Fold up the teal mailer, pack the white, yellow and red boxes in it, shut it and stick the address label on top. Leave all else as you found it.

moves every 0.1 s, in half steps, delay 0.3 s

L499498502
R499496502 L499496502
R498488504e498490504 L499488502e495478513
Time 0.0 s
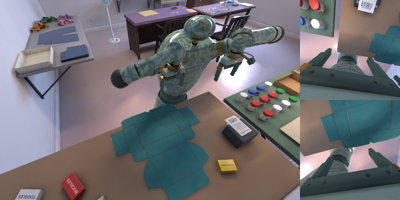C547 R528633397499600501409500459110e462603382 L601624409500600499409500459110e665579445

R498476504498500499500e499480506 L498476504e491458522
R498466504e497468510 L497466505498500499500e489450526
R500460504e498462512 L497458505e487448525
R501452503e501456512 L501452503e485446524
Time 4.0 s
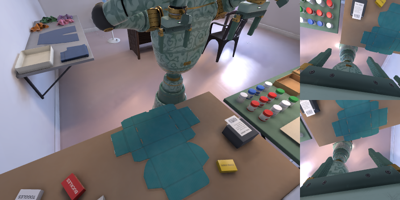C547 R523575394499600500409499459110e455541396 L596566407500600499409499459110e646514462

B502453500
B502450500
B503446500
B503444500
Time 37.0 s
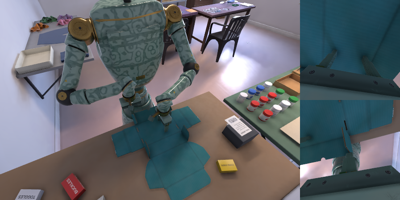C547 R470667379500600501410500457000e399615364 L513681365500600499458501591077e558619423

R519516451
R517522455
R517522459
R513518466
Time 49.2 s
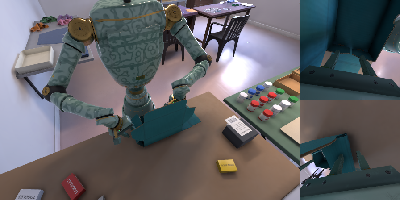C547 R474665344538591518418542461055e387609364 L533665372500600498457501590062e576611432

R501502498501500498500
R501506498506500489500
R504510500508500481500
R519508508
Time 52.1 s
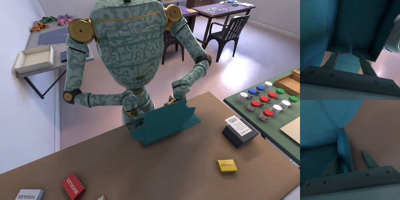C547 R483677348523585452410500457059e397624374 L533665372500600498457501590062e576612432

hold
R501508498
R499516497
R497522496499498502494
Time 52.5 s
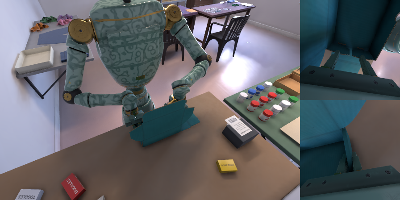C547 R482677348523585452409501457015e397624374 L533665372500600499457501590062e576612432

R497530496501498503504
R501534498
R504524500503500499510
hold
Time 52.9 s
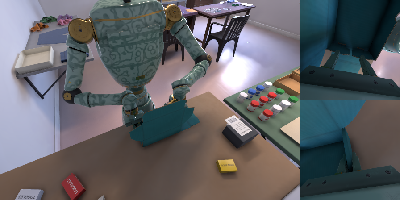C547 R482677348524584451410500457012e397624375 L533665372500600498457501590062e576611432

R504510497500500500490
hold
R504510497
R501500498500500500500 L501502498500500500500
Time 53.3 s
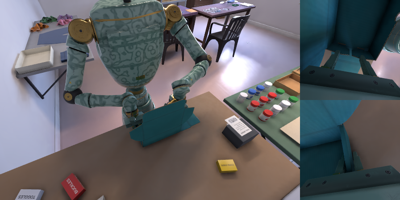C547 R482680348522585452410500457020e397624375 L533665372500600499457501590062e576612432

hold
L501502498
hold
hold
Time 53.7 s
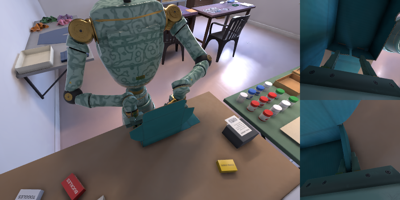C547 R482680348521586453410499457010e397624375 L533665372500600499457501590062e576611432

R504502497496500498500
R505504496496498495500
R502508496
R502510496
hold
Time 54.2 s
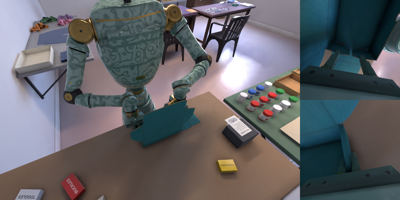C547 R482680347522585453410499457010e397624375 L533665372500600498457502590062e576611432

hold
R501510498498500499495
R501508498498500499495
hold
hold
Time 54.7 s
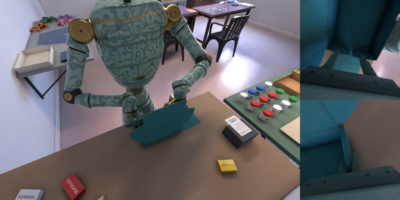C547 R482680347522585452410500457010e397624375 L533665372500600498457502590062e576611432

R501512498
R502518496
R502522496
R502526496
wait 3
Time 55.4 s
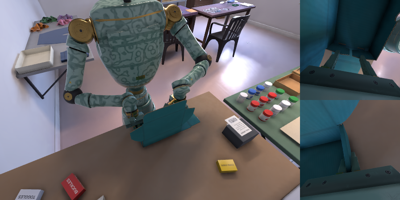C547 R482680347522585452410499457009e397624375 L533665372500600498457502590062e576611432

R501526498499500497510
R501526498499500497503
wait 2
R500522496495500497500
hold
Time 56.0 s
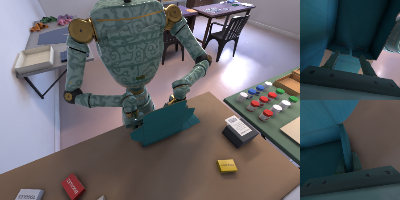C547 R482680348522586453410500457012e397624375 L533665372500600499457501590062e576611432

hold
R501518494 L503496499500492500460
R500514496 L504488500500482500460
L512482504500472500460
L518484505500466500471
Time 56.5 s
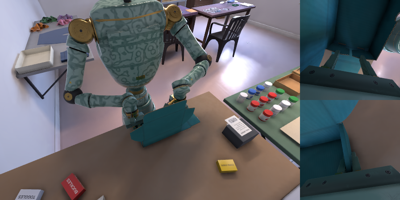C547 R482681348522586454410500457012e397624375 L533665372500600499457501590062e576611432

L523488508500464500500
R500514496 L527492510500462500500
L533496511500462500500
L535500511502464501500
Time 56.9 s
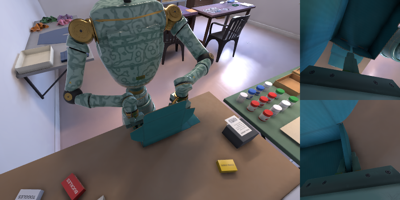C547 R482680348522586454410500457012e397624375 L536661373500600498439501579000e579609433

L535504514502464501500
L536504512500462500500
L536504512500462500500
L535504514500464500500
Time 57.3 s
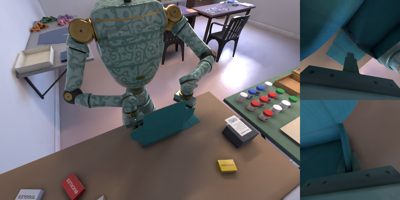C547 R482680348523586454410500457012e397624375 L543661376500600499419501559000e583607437

L537504515500464500500
L536504512500464500500e511498526
L536504512502464501500e510498523
L536504512503464499500e513496523
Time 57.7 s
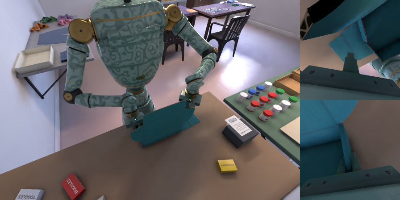C547 R482680348523586454410500457012e397624375 L551662379500600499406500534000e587606442

L536506512501462498500
L535508514500462500500
L535510514500464500500
L535514514500464500500
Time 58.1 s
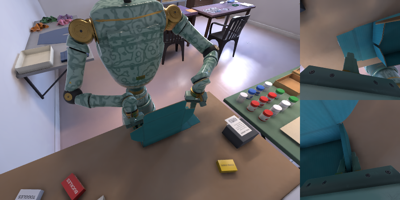C547 R482680348523586453410500457012e397624375 L559662382500600500400500507000e590605447

L534522513500464500500
L529532513500464500500
L524544510500470500500
L519552508500478500500
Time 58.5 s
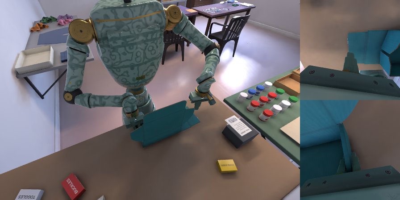C547 R482680348523586453410500457012e397624375 L567665385500600500402500479000e592604452

L513546505500484500500
L507532504501490498500
L504516502
L501506498500498500500
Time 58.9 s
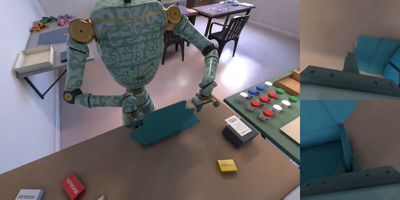C547 R482680347523586453410500457012e397624375 L571675387499600500408499460000e591606456

hold
hold
hold
hold
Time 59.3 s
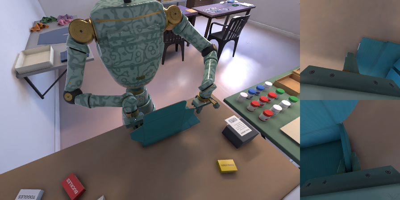C547 R482680347523586453410500457012e397624375 L572678387500600500410500457000e590607456

hold
L499500497
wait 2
L501500498
hold
L499506497
L498520499
L498526499
L499524497
L498516499
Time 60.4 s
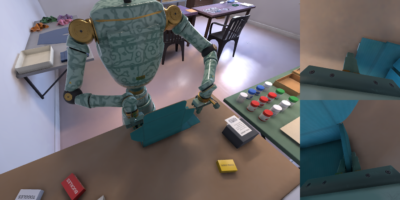C547 R482680347523586453410500457012e397624375 L572678387500600500410500457000e590608456

L500512500
hold
hold
L493508496
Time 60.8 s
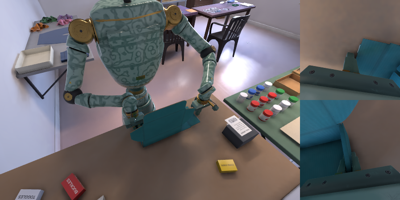C547 R482680347523585453410500457012e397624375 L572682387500600500410500457000e589609456

L486504493
L481504490
L481500490499500502500
L484486492495500509500
L489468494493500514500
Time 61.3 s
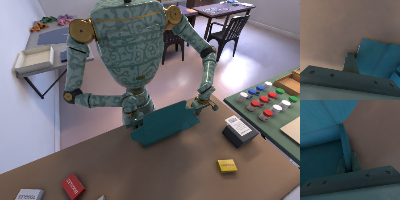C547 R482680348523586453410500457012e397624375 L571682386500600500410500456000e588610455

L482454491489502521500
L473452486489500526500
L463456480487500529500
L458466478486500531500
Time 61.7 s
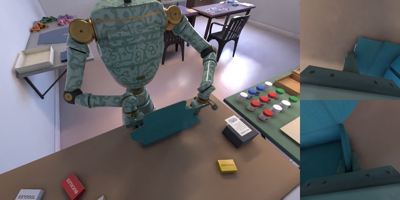C547 R482680348522586453410500457012e397624375 L569679385495600498410495456000e589609456

L450482476484500530500
L448498475486500527500
L446508474492500520500
L450514474495500513500
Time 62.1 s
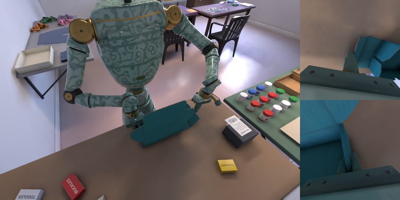C547 R482680347522586453410500457012e397624375 L564669383477597489413474458000e592606459

L470532484496500507500
L493544496
L498524499
L491492495
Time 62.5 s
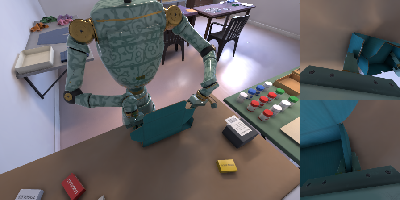C547 R482680347522586453410500457012e397624375 L553670378463591482418459461000e589610458

L482470491
L477464488
L473466483
L469470481
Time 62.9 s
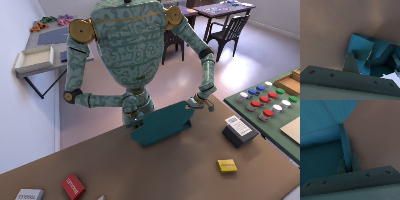C547 R482680347522586453410500457012e397624375 L551674377461590482418457461000e587612458

L469476481
L471480482
L481488488
hold
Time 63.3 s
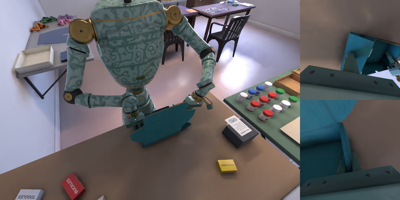C547 R482680347522586453410500457012e397624375 L546667375462591482418458461000e588611454

hold
L499500497
L499500497500500500540
L499500497500500500540
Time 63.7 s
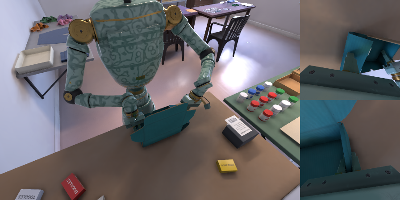C547 R482680347522586453410500457012e397624375 L542664373461590482418457461000e587611452

L499500497500500500540
L499502497500500500537
hold
hold
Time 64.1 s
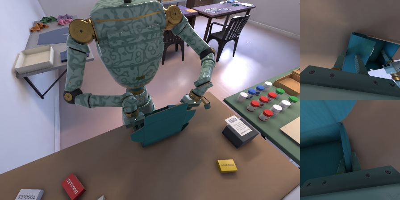C547 R482680347522586453410500457012e397624375 L542664373461590482418457461040e587610452

L499502497499500502500
L501506498495500509500
L499510497492500516500
L484508492
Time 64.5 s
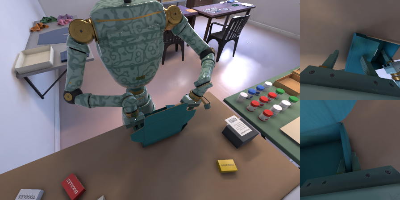C547 R482680347522586453410500457012e397624375 L542664373461590482418457461068e587611452

L468504483500498500500e480516483
L458502478504498493500
L456502477506500489500
L458504476503498486500
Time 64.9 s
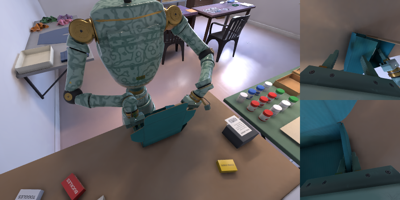C547 R482680347522586453410500457012e397624375 L540665372455586478422450463068e586612454

L462506478496494482500
L477514488491492475500
L493522496487490468500
L508526502486490466500
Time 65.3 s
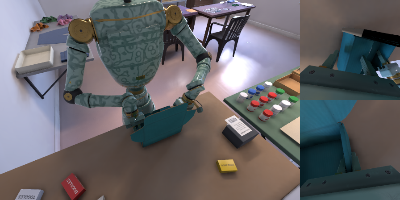C547 R482680347522586453410500457012e397624375 L531665367463590479419457461068e581615446

L513528505487492464500
L515528506488494462500
L517524507488496462500
L516522508486498463500
